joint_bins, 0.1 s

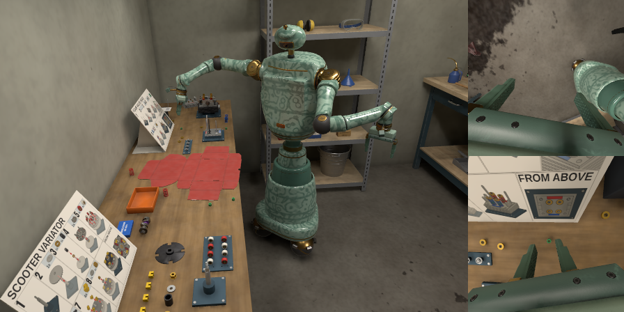R joints 40 95 -47 91 107 -75 55, 399 -626 120, 22 -13 -97, -56 -83 -1, 34. L joints 69 14 95 120 65 131 0, 154 573 83, 0 0 -100, 0 -100 0, 110. Torso joints 349. Base. Camera 1692 987 832, -67 -59 -46, -65 76 -4

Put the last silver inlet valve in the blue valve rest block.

128 128 128 127 129 129 126 80 129 127 128 130 128 128 127 255 128 128 126 127
